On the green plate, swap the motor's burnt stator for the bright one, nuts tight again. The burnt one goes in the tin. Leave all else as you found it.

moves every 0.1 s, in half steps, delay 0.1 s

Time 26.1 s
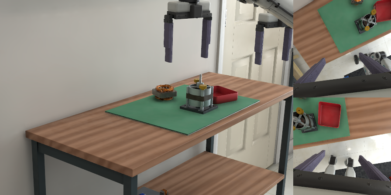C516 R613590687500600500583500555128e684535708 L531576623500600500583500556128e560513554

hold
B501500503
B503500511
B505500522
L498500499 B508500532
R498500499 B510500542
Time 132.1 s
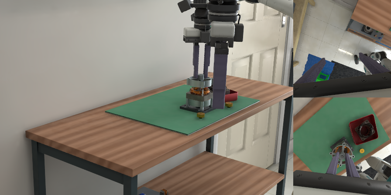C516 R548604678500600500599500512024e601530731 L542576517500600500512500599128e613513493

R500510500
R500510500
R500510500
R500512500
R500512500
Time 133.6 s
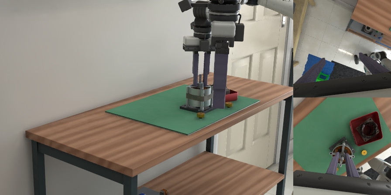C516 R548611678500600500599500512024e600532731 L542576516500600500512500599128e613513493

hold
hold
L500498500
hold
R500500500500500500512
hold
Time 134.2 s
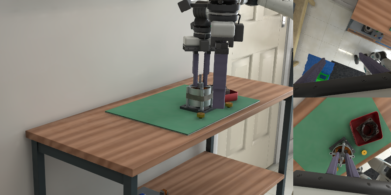C516 R548611678500600500599500512024e600532731 L542575516500600500512500599128e613513493

hold
hold
hold
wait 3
R500488500
R500470500
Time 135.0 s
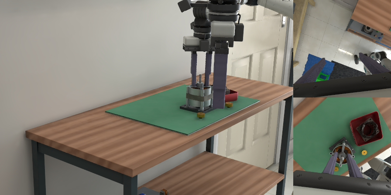C516 R548611678500600500599500512036e600532731 L542575516500600500512500599128e613513493

R500448500
R503432500500496500500
R519432503500482500500
R539446506500466500500
R566472511500450500500
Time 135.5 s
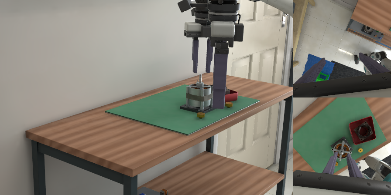C516 R550597678500600500598500518036e603527732 L542576516500600500512500599128e613513493

R587498515501438498503e552506541
R587532515501436498500e549518538
R573562512500438497500
R556584508500446497500
R539592506500454500500
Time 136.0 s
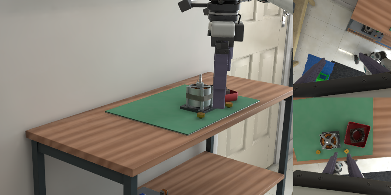C516 R570600682499600500575500566038e615531742 L542576516500600500512500599128e613513493

R524590502500462500500
R514580502501470498500
R506558502500480500500e494516498
R502536501500488500500
R500516500
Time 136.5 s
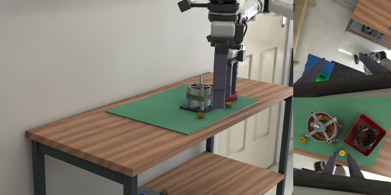C516 R576622683500600500549500587039e616540745 L542576517500600500512500599128e613513493

hold
hold
hold
R500510500
R500520500
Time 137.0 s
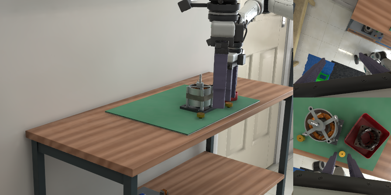C516 R576624683500600500548500588039e615541745 L542575516500600500512500599128e613513493

R500526500
R500524500
R500520500
R500516500
R500510500
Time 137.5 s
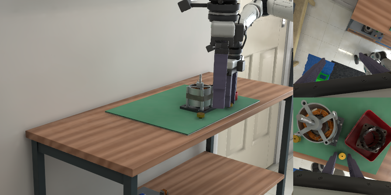C516 R576630683500600500548500588039e614543744 L542575516500600500512500599128e613513493

hold
hold
R500500500498500499461
hold
hold
hold
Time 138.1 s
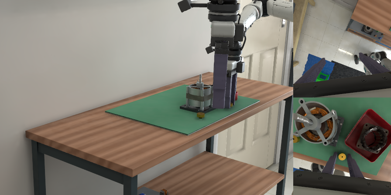C516 R576631683500600500548500588039e614544744 L542576517500600500512500599128e613513493

hold
hold
hold
hold
R500490500
R500478500500498500500
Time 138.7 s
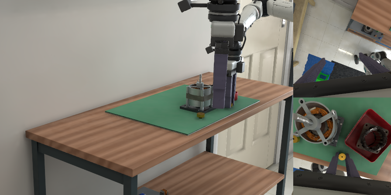C516 R576631683501600500548500588025e614544744 L542576517500600500512500599128e613513493

R497454500502492501500
R496432502500486500500
R490414502500478500500
R485406503500474500500e508464499
R478404505500470500500e501462493
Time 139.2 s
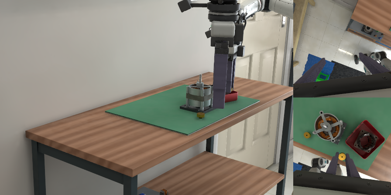C516 R575614683500600500536500593025e617539745 L542575517500600500512500599128e613513493

R468406507500468500500e496462489
R461412509501464498500
R453416510501460498500
R440428512500456500500
R432444516500454503500
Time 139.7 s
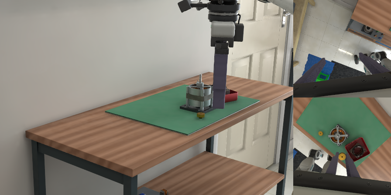C516 R564590685501600499503501600025e615530742 L542576516500600500512500599128e613513493

R433478514502458501500
R440514512502462501500
R451552511502464501500e478514489
R467576509500468503500
R481580505499474502500
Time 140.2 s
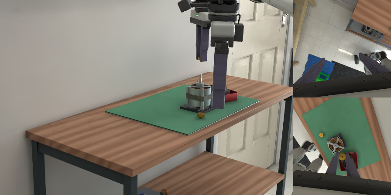C516 R549592688501600500466500594025e606530736 L542576516500600500512500599128e613513493

R493570502500482500500
R499550502502490501500
R500530500
R500512500
R500504500
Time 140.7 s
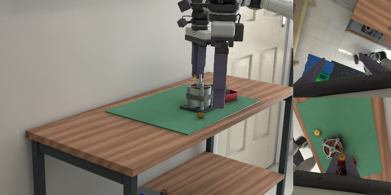C516 R547606689500600500455500589025e605536737 L542575517500600500512500599128e613513493

R500500500
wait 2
R500502500
R502504501
R502508501
R500510500
R500510500
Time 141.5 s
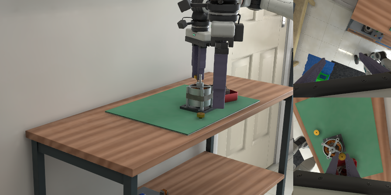C516 R547607689500600500455500589025e605537737 L542576517500600500512500599128e613513493

R500510500
R500510500
R501510498
R501510498
R500512500
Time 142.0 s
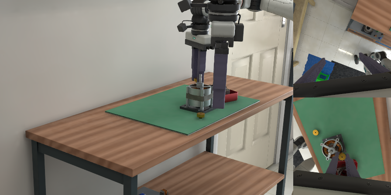C516 R547610689500600500455500589025e605538737 L542576516500600500512500599128e613513493

R500516500
R500500500500500500500
hold
hold
hold
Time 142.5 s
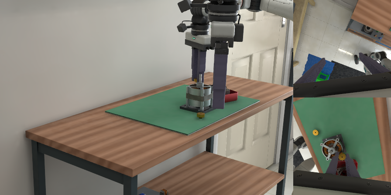C516 R547610689500600500455500589025e605538737 L542576517500600500512500599128e613513493

hold
hold
R500500500500522500500
R500500500500548500500
R500500500500574500500
R500500500500592500500
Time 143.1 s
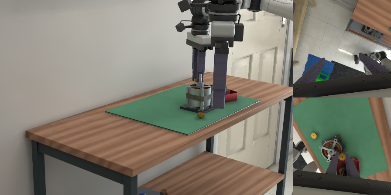C516 R547610689500600500471500596025e604538737 L542575516500600500512500599128e613513493

R500500500500602500500e501490498
R500502500500604500500
R500502500500604500500
R500502500500604500500
R500502500500604500500e501490498
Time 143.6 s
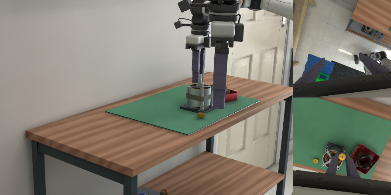C516 R547610689500600500559500580025e605537737 L542576516500600500512500599128e613513493

R500502500500604500500
R500502500500604500500
R500502500500604500500
R500502500500604500500
R500502500500604500500e501488498
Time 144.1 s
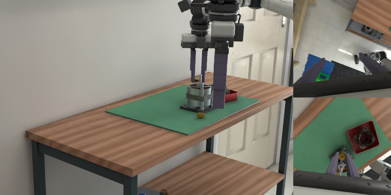C516 R547610689500600500600500496025e605535737 L542575516500600500512500599128e613513493

R500502500500604500500
R500502500500604500500
R500502500500604500500
R500502500500604500500e501490498
R500502500500604500500
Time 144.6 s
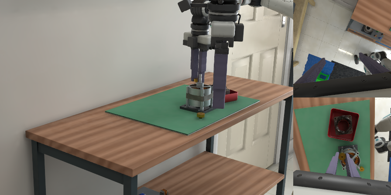C516 R547610689500600500552500415025e605533736 L542576516500600500512500599128e613513493

R500502500500604500500
R500502500500604500500
R500502500500604500500e500492497
R500502500500604500500
R500502500500604500500e501486496
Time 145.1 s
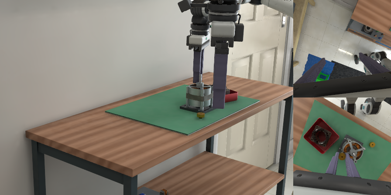C516 R547610689500600500459500409025e605531736 L542576516500600500512500599128e613513493

R500502500500604500500
R500502500500604500500
R500502500500604500500
R500502500500604500500
R500502500500604500500e501486496
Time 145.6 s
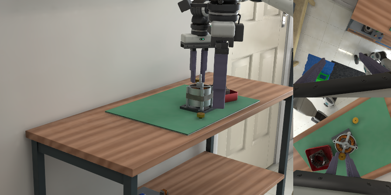C516 R547610689500600500401500483025e605528735 L542576516500600500512500599128e613513493

R500502500500600500500
R500502500500582500500
R500502500500560500510
R500502500500532500507
hold
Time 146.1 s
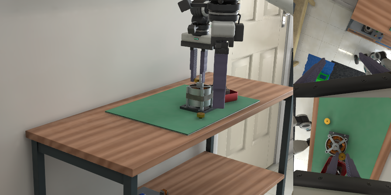C516 R547610689500600500420500560025e605526734 L542575516500600500512500599128e613513493

R500502500
R500500500500496500500
R500498500500478500500
R500498500500456500500
R500500500499428502500e500506503
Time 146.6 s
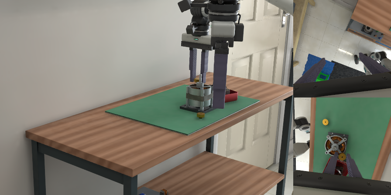C516 R547611689500600500419500558032e605526734 L542576516500600500512500599128e613513493

R500500500500406500500
R500500500500398500500
R498500499500396500500
R500500500500396500500e500508503
R499500502500396500500
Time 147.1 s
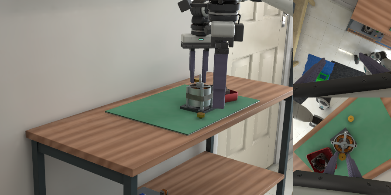C516 R547611689500600500402500479032e605529735 L542576516500600500512500599128e613513493

R500500500500396500500
R500500500499396502500
R500500500499396502500e502508504
R500500500500396500500
R500500500500396500500
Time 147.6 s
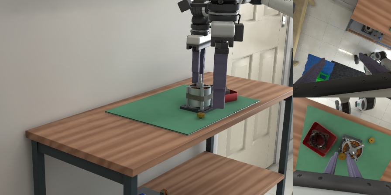C516 R547610689500600500463499407032e605531736 L542575517500600500512500599128e613513493

R500500500500396500500e499508502
R500500500500396500500
R500500500500396500500
R500500500500396500500e500502500
R500500500500396500500
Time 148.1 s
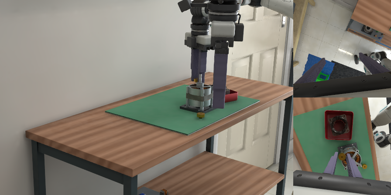C516 R547610689500600500556500417032e605534736 L542575516500600500512500599128e613513493

R500500500500396500500
R500502500500396500500
R500500500500396500500
R500500500500396500500e502500501
R500500500500396500500
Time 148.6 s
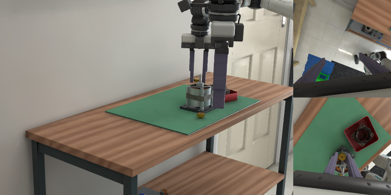C516 R547611689500600500600500501032e605536737 L542576517500600500512500599128e613513493

R500500500500396500500
R500500500500398500500
R500500500500398500500
R500500500500396500500e500500500
R500500500500396500500
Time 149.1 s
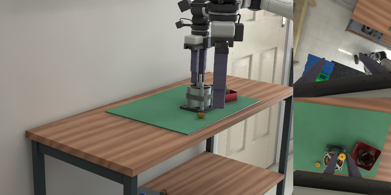C516 R547610689500600500556500583032e605538737 L542575517500600500512500599128e613513493

R500500500500396500500
R500500500500400500500
R500500500500418500500
R500500500500440500500
R500500500500468500500
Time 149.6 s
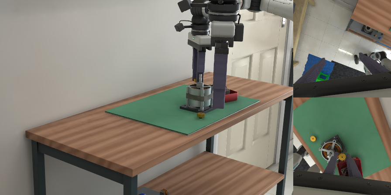C516 R547611689500600500469500595032e605539737 L542576517500600500512500599128e613513493

R500500500500490500500
hold
R500500500500500500468
hold
hold
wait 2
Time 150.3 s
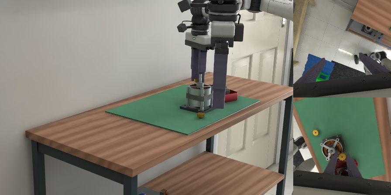C516 R547610689500600499455501589032e605539737 L542576516500600500512500599128e613513493

hold
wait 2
R500500500500522500500
R500500500500548500500e501490498
R500500500500572500500
R500502500500592500500
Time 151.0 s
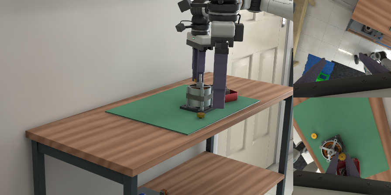C516 R547610689500600499472501596025e605538737 L542576517500600500512500599128e613513493

R500502500500602500500
R500500500501604498500
R500502500501604498500e500488497
R500502500500604500500
R500502500500604500500
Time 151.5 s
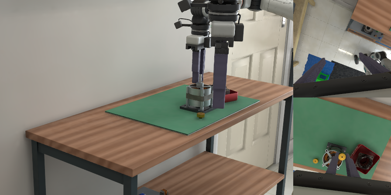C516 R547610689500600500559500580025e605537737 L542575517500600500512500599128e613513493

R500500500498604499500
R500500500498604499500
R500500500500604500500e500488497
R500500500498604499500
R500500500498604499500
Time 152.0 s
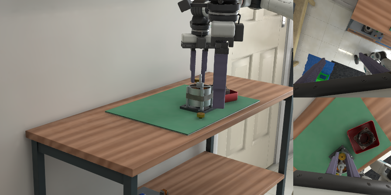C516 R547611689500600500600500496025e605535737 L542575516500600500512500599128e613513493

R500500500498604499500
R500500500498604499500e500490497
R500500500498604499500
R500500500498604499500
R500500500498604499500
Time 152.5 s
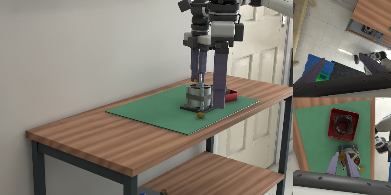C516 R547611689500600500553500415025e605533736 L542575516500600500512500599128e613513493

R500500500498604499500e501490498
R500500500498604499500
R500500500498604499500
R500500500498604499500
R500500500500606500500e503488497
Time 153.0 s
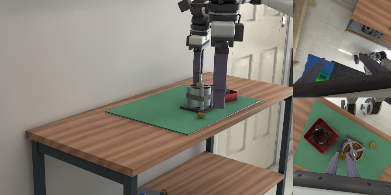C516 R547611689500600500459500409025e605531735 L542576516500600500512500599128e613513493

R500500500500606500500
R500502500500604500500
R500500500500602500500
R500500500500604500500e503486497
R500502500500604500500
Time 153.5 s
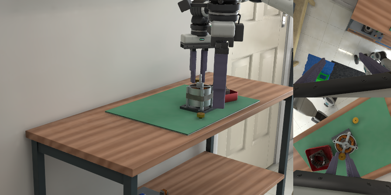C516 R547611689500600500401500483025e605529735 L542575517500600500512500599128e613513493

R500502500500600500500
R500502500500582500500
R500500500500560500510
R500500500500532500506
hold
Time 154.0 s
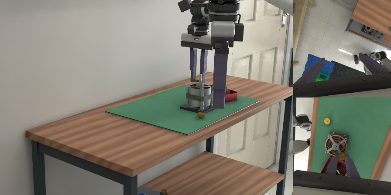C516 R547611689500600500420500560025e605526734 L542576516500600500512500599128e613513493

hold
R500500500500500500500
hold
R500500500500496500500
R500500500500478500500
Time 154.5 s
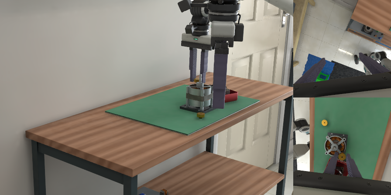C516 R547611689500600500423500564031e605526734 L542576516500600500512500599128e613513493

R500500500500456500500e502500501
R500502500500428500500
R500500500500406500500
R500500500500398500500
R500500500499396502500e502506504
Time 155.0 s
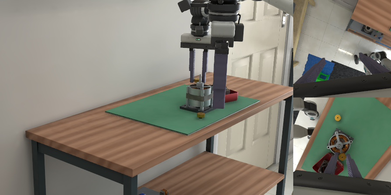C516 R547611689500600500402500518031e605528734 L542576516500600500512500599128e613513493

R500500500499396502500
R500500500500396500500
R500500500500396500500
R500500500500396500500
R500500500500396500500e500506503
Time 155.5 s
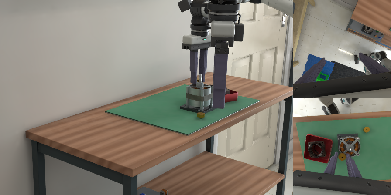C516 R547611689500600500430500428031e605531735 L542576516500600500512500599128e613513493

R500500500499396502500
R500500500499396502500
R500500500500396500500
R500500500500396500500e498502499
R500500500500396500500
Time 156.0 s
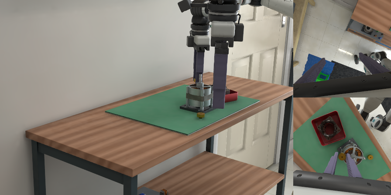C516 R547611689500600500521500402031e605533736 L542576517500600500512500599128e613513493

R500500500500396500500
R500502500500396500500
R499500502500396500500
R500500500500396500500e502500501
R500500500499398502500
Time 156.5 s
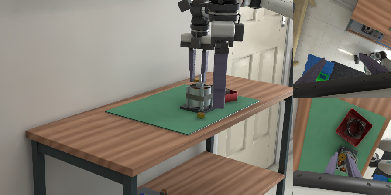C516 R547611689500600500593500462031e605535736 L542575517500600500512500599128e613513493

R500500500499396502500
R500500500500396500500
R500500500500396500500
R500500500500396500500e498500499
R500500500500396500500
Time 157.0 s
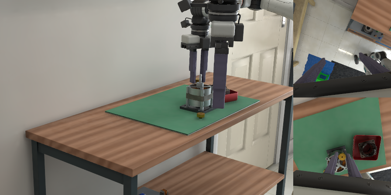C516 R547611689500600499583500556031e605537737 L542576516500600500512500599128e613513493

R500498500502396501500
R500500500502396501500
R500500500500396500500
R500502500500400500500
R500500500500418500500e498500499
